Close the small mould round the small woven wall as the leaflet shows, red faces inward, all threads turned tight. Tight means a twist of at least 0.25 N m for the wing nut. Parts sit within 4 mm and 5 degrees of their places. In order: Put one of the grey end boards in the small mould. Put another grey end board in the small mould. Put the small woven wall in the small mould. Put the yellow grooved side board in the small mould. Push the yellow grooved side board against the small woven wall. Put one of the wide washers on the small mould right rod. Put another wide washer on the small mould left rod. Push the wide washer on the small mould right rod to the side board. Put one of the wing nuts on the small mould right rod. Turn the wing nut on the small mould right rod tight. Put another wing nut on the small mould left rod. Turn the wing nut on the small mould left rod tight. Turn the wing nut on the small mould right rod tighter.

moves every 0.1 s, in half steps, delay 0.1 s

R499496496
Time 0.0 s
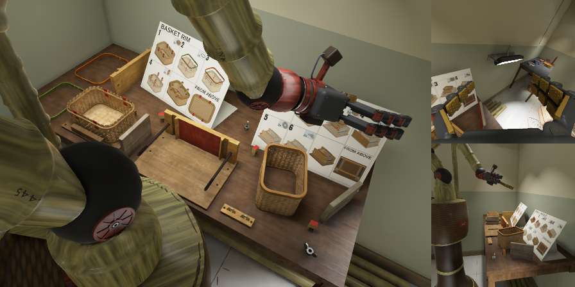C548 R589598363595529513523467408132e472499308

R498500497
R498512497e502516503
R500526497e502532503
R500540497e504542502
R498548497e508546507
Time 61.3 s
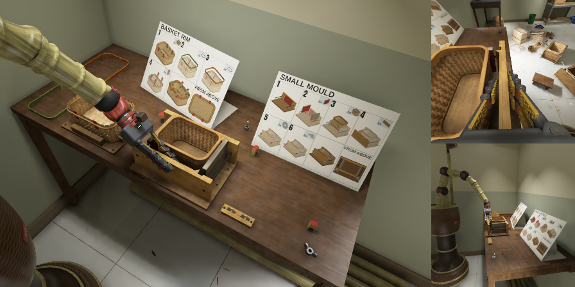C548 R475693398571558459451499413025e383571376

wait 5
R499496496
hold
Re487524482
hold
Re492518489
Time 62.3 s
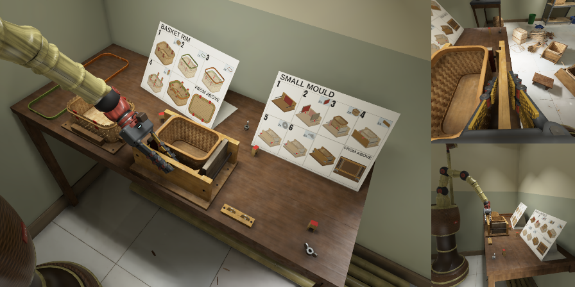C548 R476693398571558459451499413025e382572375

hold
hold
R498474497e495492494
R496450495500498500474e487478482
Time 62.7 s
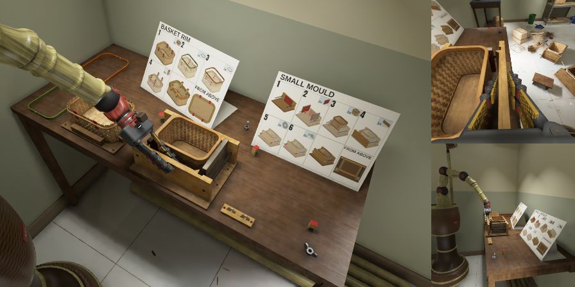C548 R475693398571558459451499413025e381573374

R494434489500486500500
R492438479500472500500
R487462470502456499500
R484488465502444499500
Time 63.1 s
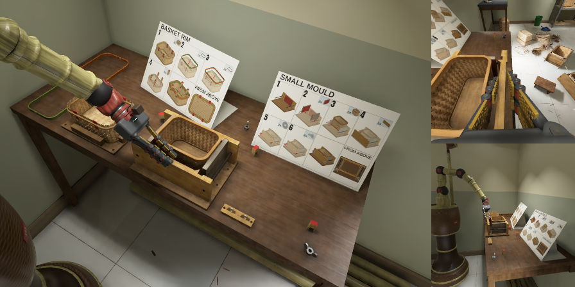C548 R474682396575558467460499408019e375564366

R479510466500440500500
R480520470500444500500
R484544479500460500500
R492568493500480500500
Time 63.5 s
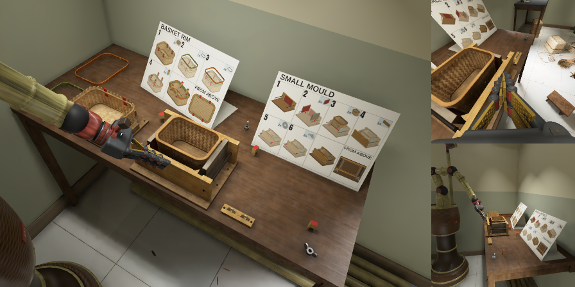C548 R471682389582557501501500400000e366560347

R501580504
R505574506
R506548511
R509520518
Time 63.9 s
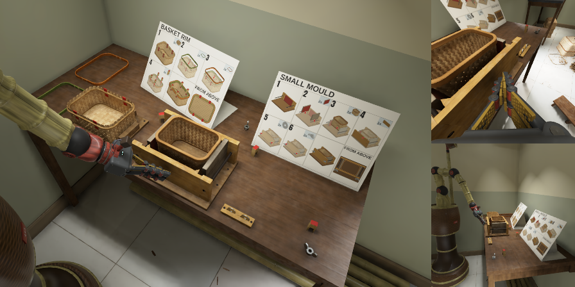C548 R470696390581557508510499400000e374567352

R514502525
R515498526
R516498528
R518496527
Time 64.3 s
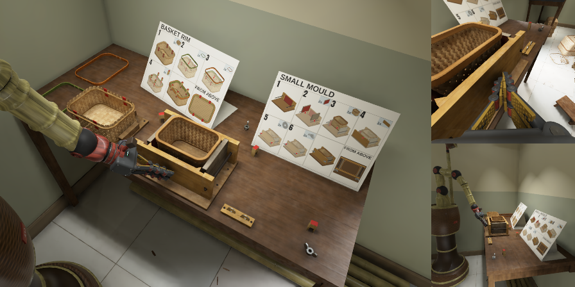C548 R473701395582557508510500400000e377571356

R510496517
hold
hold
R492486486
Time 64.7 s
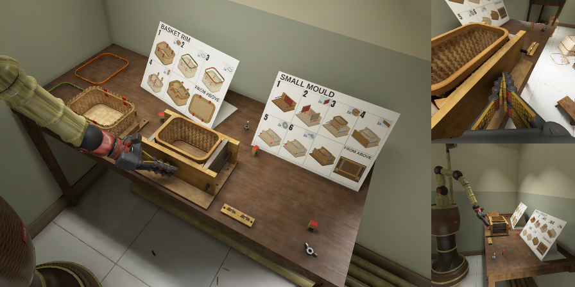C548 R475702398582557507509499400000e378572359

R484474469502498499522
R484446469
R492420479500500500500
R506400485498506501500
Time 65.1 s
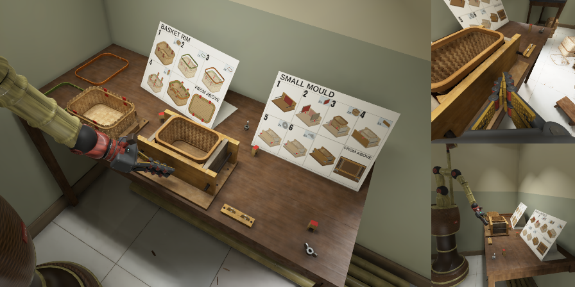C548 R473696394582557508510500401000e375567354

R524404479496512505500
R557444462490524510500
R584490445486534515500
R598516437487540520500
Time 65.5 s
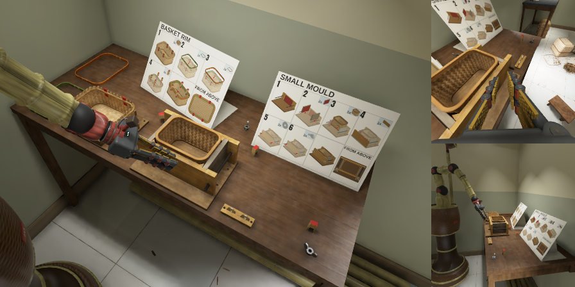C548 R478679389580560499501497400022e374553352

R598518437490542523500
R593518438495540526500
R592520439502538529500
R594524449510534530500
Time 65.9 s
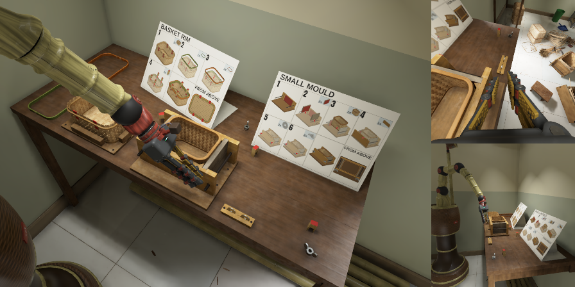C548 R499683377565571473474487404022e396554359

R595532464518530531500
R594536475526524531500
R587536482532518529500
R572530489531512522500
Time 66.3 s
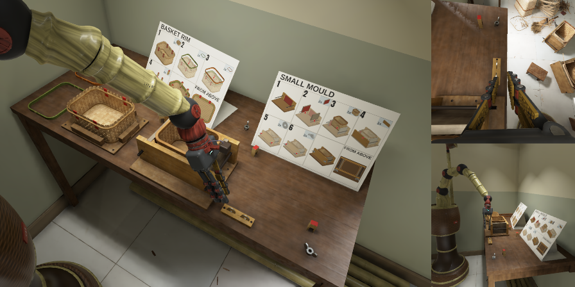C548 R517689369542585469457489410022e419561358

R551520492525506514500
R526510495516502508500
hold
R498496501502500499500
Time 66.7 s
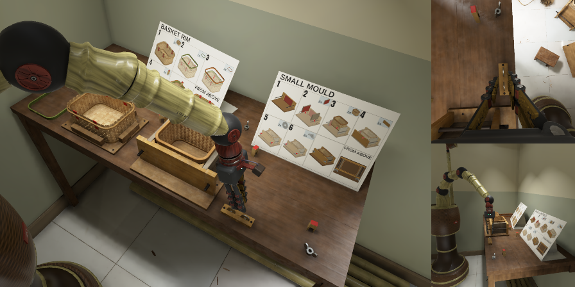C548 R532696366526595484451498413022e431570352

hold
hold
R497498500
hold
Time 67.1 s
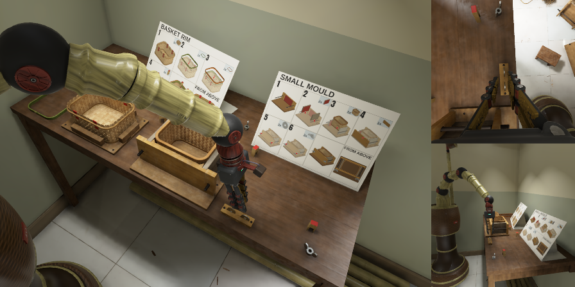C548 R532696366525596485451500413022e431570351

R496498501
hold
hold
R497496500
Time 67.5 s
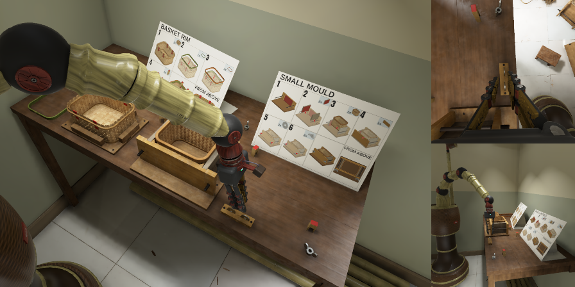C548 R532697366526596485451500413022e431570351

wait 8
R497494500
hold
hold
hold
hold
hold
hold
R506516491
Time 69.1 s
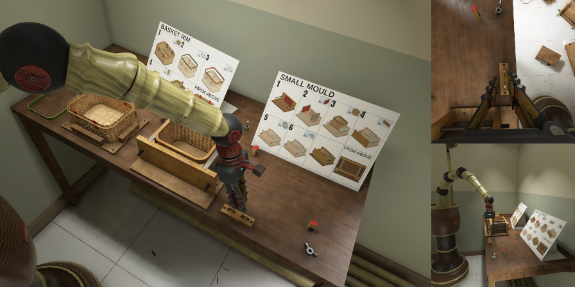C548 R532696366526596485451500413022e431570352

R512536483
R514550482500498500500
R513544488
R510534493
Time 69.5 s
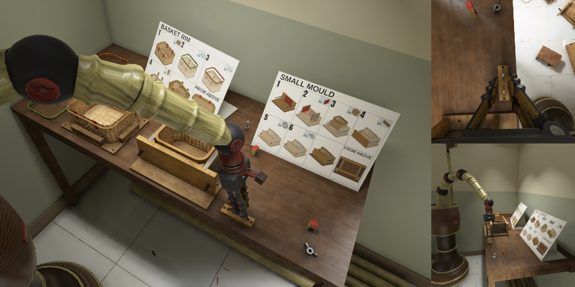C548 R534703364525596485451500413022e434576351

R505522496
R500510497
hold
hold
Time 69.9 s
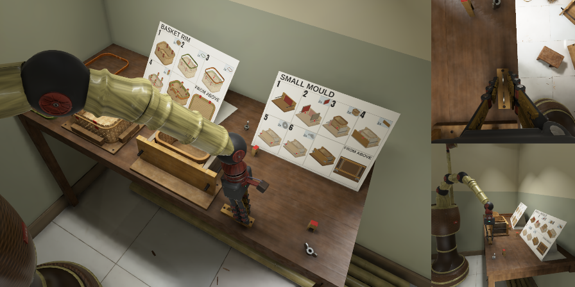C548 R536710363525596485452500412022e436581350

R498494501500500500478
R498496501
hold
hold
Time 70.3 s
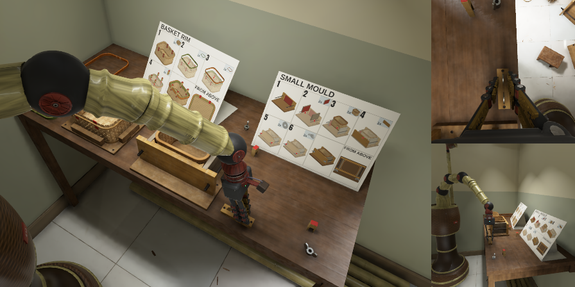C548 R536710363525596486452500412021e436581350

hold
hold
hold
hold
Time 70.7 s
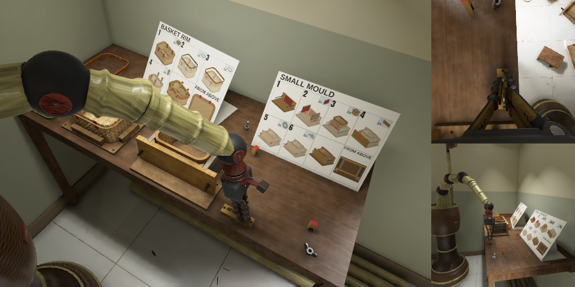C548 R536710363525596486452500412002e436581350

hold
hold
hold
hold
R497476500
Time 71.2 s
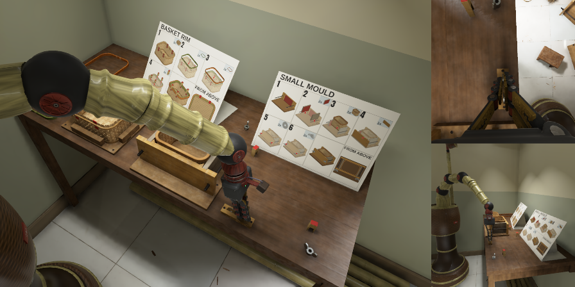C548 R536710363525596486452500412002e436581350

R494456499
R479438506
R457438512
R431446524
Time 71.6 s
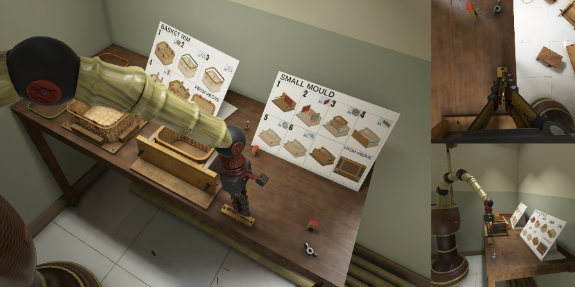C548 R534701364526596486452500412002e433575350

R410460533
R399468536
R399470536498502501500
R404476532
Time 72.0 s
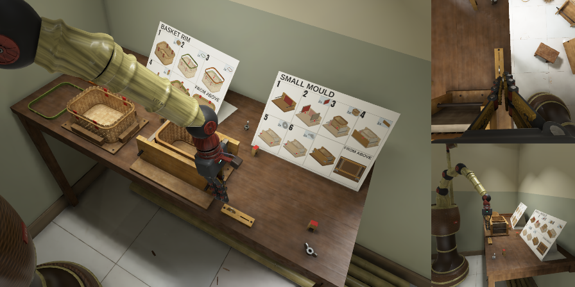C548 R515693371527595486452500412002e422560353

R418486527
R446508518
R475526506
R493524500
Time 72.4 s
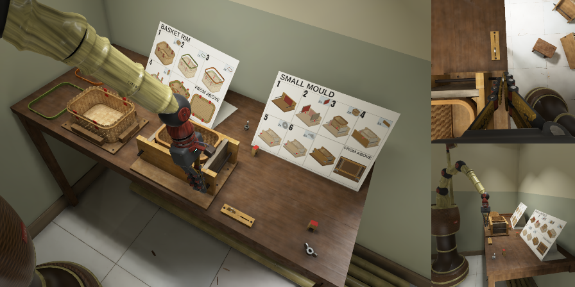C548 R500692376526595485451499413002e413552356

hold
R499494498
hold
hold
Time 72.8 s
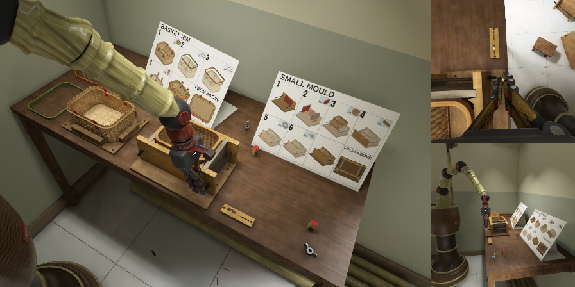C548 R500694376526595485451499413002e414553357

hold
R500498497
R500498497
R500496497
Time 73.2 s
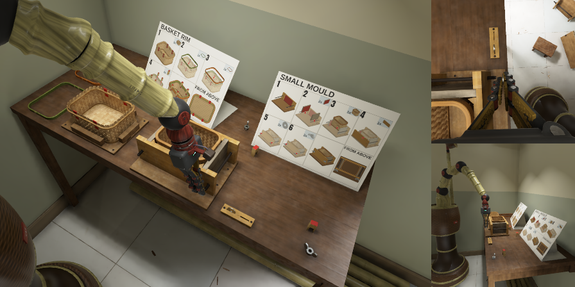C548 R500695376526595485451499413002e414553357

hold
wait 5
R504504505
R510510510502500499500
R512510513503500498500
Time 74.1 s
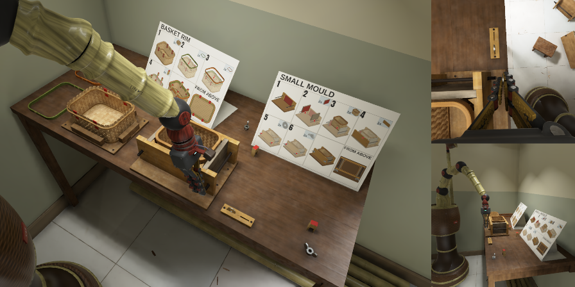C548 R501695376526595485451499413002e414554357

R510506513505498496500
R507500512506498495500
R504496509506500495500
R502494506
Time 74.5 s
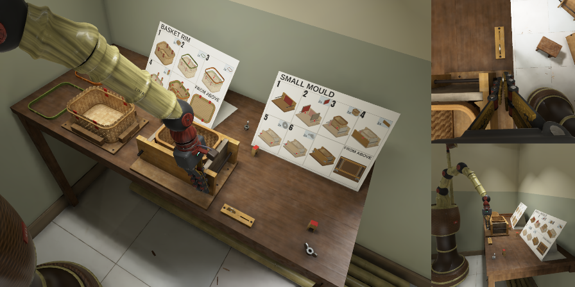C548 R503697380528595488452503412002e416556358

hold
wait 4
R498496497
hold
hold
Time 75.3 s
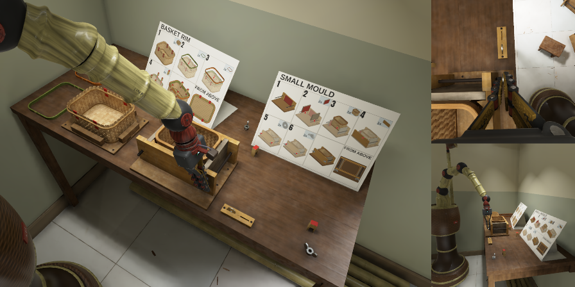C548 R504697381529595489452505413002e415556358

hold
R496496498508500497500
R498496497516500491500
R498496497519500488500
R498496497522500489500
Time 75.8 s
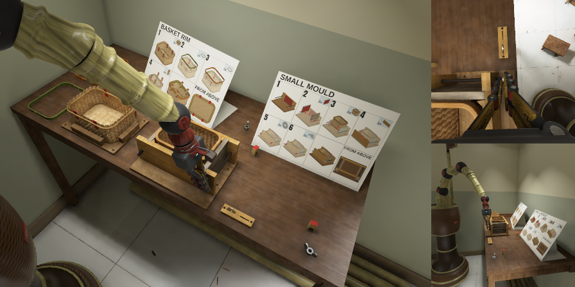C548 R504697380532595494452511413002e414554356

R499496498518500491500
R499496498512500493510
R498496501505500496506
hold
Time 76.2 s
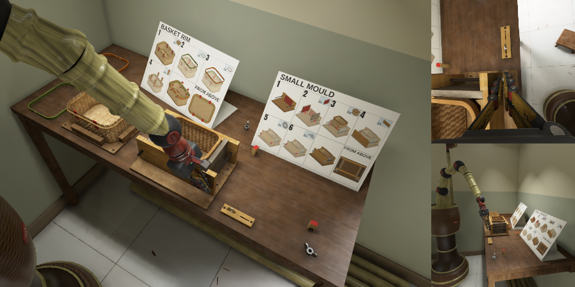C548 R503697380538592507453525415002e413552352

R497496500
hold
hold
hold
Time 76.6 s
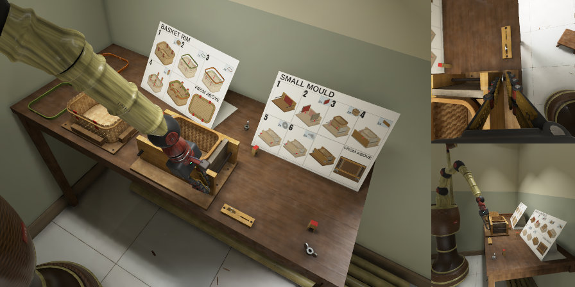C548 R503697380539592507453526415012e413552352

hold
hold
hold
R490476497
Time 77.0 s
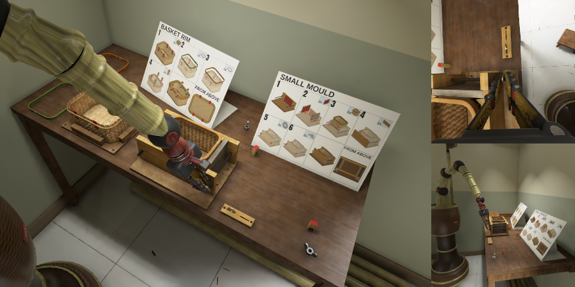C548 R503697380539592507453526415012e413552352

R482454496500500500510
R479428496
R485418494498500501500
R520424487490500507500
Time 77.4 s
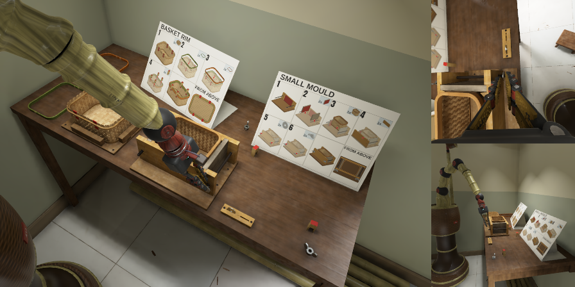C548 R501689380539592507453526415012e409546350

R557450480481502512500
R580502473478502514500
R580546470480500513500
R561572472483500510500
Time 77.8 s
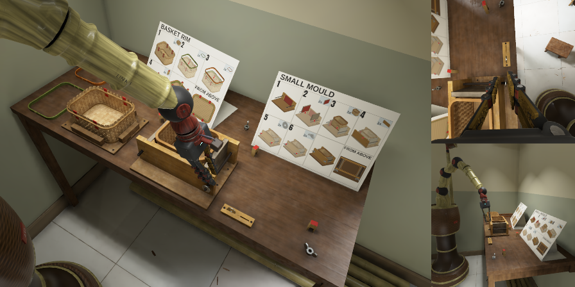C548 R508678377534594498452516414022e412546351

R540570477488498507500
R520554483491498504500
R510534487
R504516495497500500500
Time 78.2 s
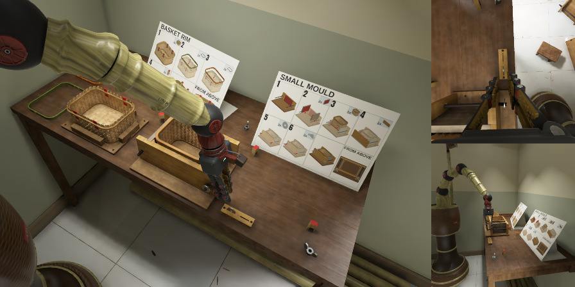C548 R521694372525596487452501413022e424561354

R500504497
hold
hold
hold
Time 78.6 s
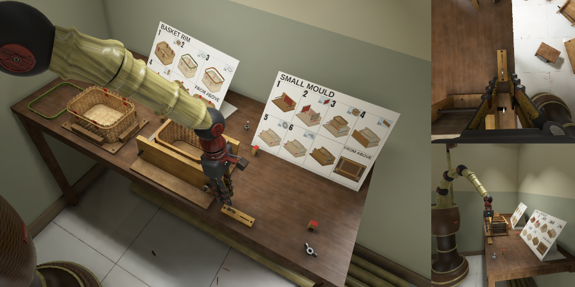C548 R521696371525596486451500413022e426563354

hold
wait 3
R506518498
R514538495
R514548492
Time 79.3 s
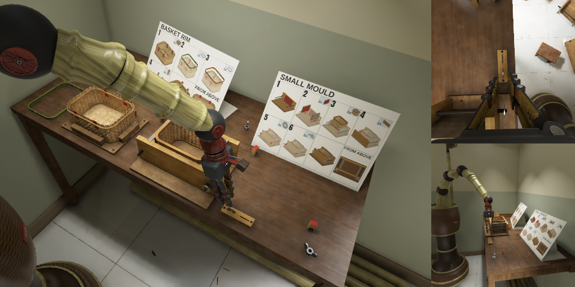C548 R522698371526596486452500413022e427565354

R514542492
R507532492
R504522495
R500510497
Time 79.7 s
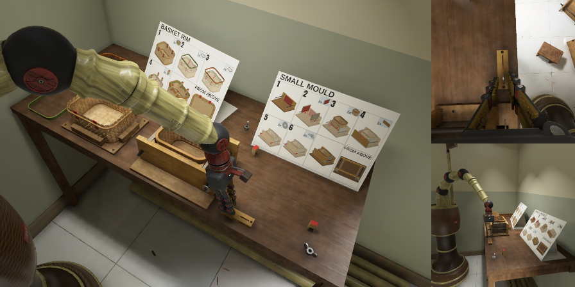C548 R525708369525596486451500413022e431573354

hold
hold
R499496498499500498478
R499496498
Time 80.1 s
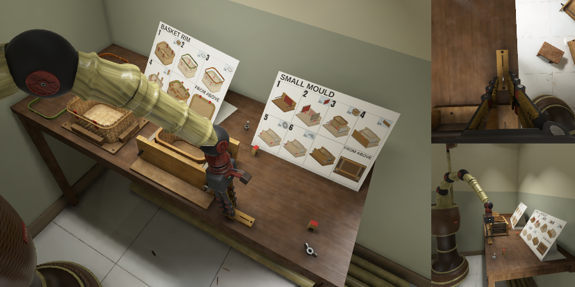C548 R525710369525596486451500413022e431574354

hold
hold
hold
hold
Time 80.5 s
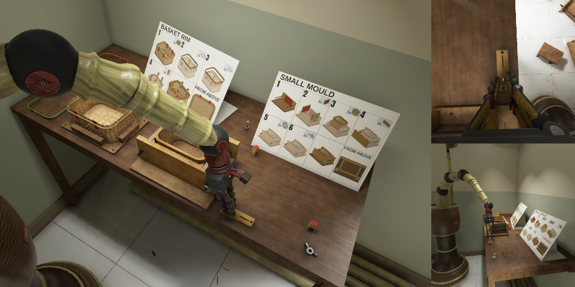C548 R525710369526595485452500413014e431574354

hold
hold
hold
hold
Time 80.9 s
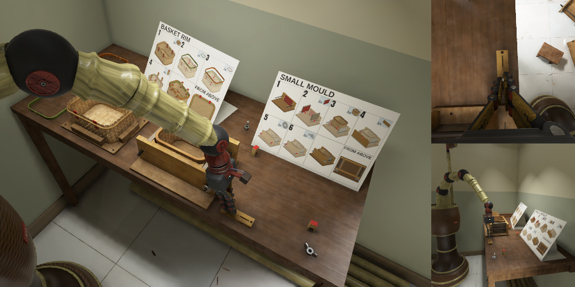C548 R525710369526595485452500413002e431574354

hold
hold
R499472498
R494444499
R478418501500500503500
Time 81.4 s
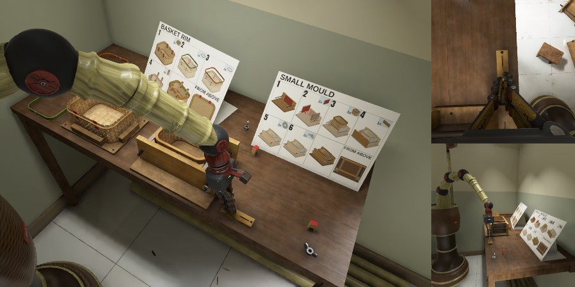C548 R525708369526595485452500413002e431573354

R451412502496502505500
R420418510495504506500
R393434518493506508500
R382448529493506508500
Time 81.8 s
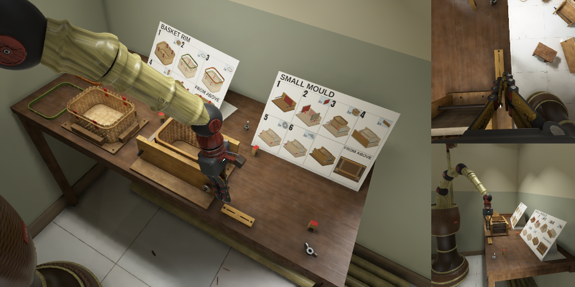C548 R516691370524596484450498413002e422558354

R382458539495504506500
R384470549496504505500
R385478556498502501500
R386488561502502499500
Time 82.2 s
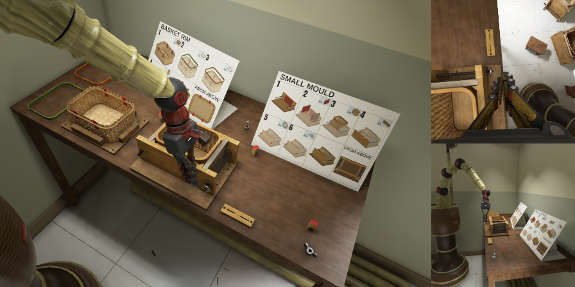C548 R492682378521596480448493415002e407545358

R385496564503500498500
R385504564503498498500
R386510565503496498500
R388516564503496498500
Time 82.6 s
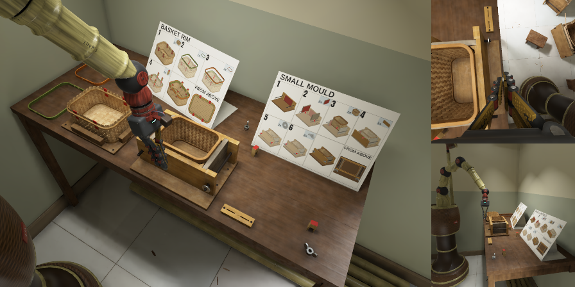C548 R471681390523595480447495415002e393538364

R393522560506496498500
R410538547504496499500e474512539
R432552533503496500500e493524540
R463554518e509530536
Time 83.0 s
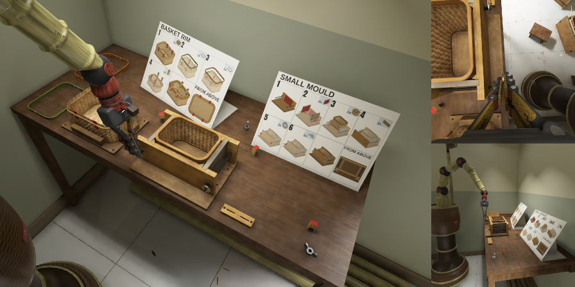C548 R446686405527595484450499413002e383537370

R487544502
R498520497
R498504497503500500500
hold
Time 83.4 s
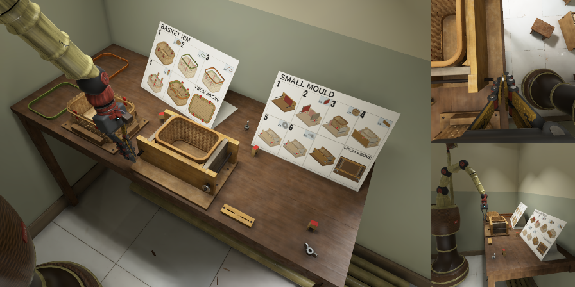C548 R442696408526595484451499413002e384542375

hold
hold
hold
hold
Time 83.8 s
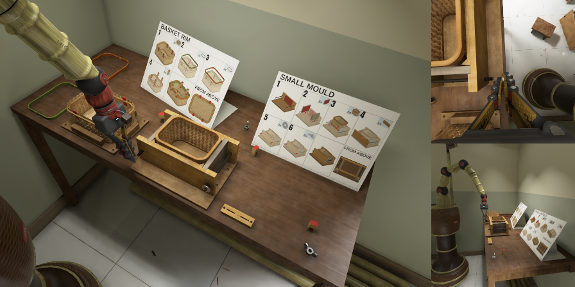C548 R441696408526595485451500413002e384542375

hold
R505500506
R510502517500498500500
R513504520502498499500
